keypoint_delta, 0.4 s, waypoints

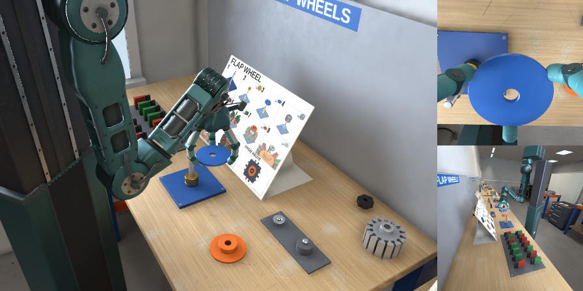R -16 615 860, 1 100 -1, 3 -1 -100, 85, tips 0 -51 152, 44 26 152, -44 25 152. Base. Camera 765, 0 56 83, 100 0 0

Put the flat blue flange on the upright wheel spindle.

R436501554478498485519500520t500512498i481491497m519492497 B500500500
